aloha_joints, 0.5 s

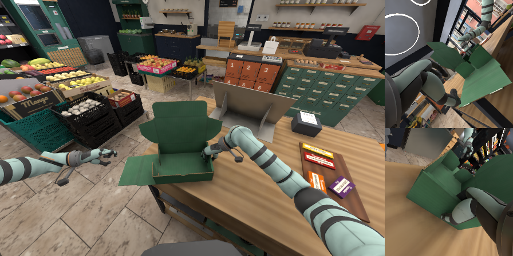R joints 37 34 -28 96 99 -90 -16, 468 -103 891, 1 7 -100, 16 99 7, 4, tips 12 29 104, 17 44 105, 3 48 105. L joints 65 78 -101 77 3 75 25, 468 316 934, 21 -63 -74, -23 71 -67, 22, tips 14 -15 91, 13 -63 91, 5 -37 62. Torso joints 283. Base. Camera 124 -4 1418, 74 -5 -67, -6 -100 1
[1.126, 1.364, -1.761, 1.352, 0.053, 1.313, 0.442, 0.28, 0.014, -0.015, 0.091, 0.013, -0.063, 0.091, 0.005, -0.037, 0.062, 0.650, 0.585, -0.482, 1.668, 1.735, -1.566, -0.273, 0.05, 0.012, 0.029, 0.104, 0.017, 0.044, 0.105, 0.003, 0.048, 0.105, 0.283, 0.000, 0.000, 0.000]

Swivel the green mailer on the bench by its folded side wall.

[1.126, 1.365, -1.761, 1.353, 0.053, 1.313, 0.442, 0.28, 0.014, -0.015, 0.091, 0.013, -0.064, 0.091, 0.005, -0.037, 0.062, 0.691, 0.599, -0.463, 1.557, 1.830, -1.609, -0.401, 0.00, 0.018, 0.050, 0.095, 0.016, 0.030, 0.098, 0.004, 0.041, 0.102, 0.283, 0.000, 0.000, 0.000]
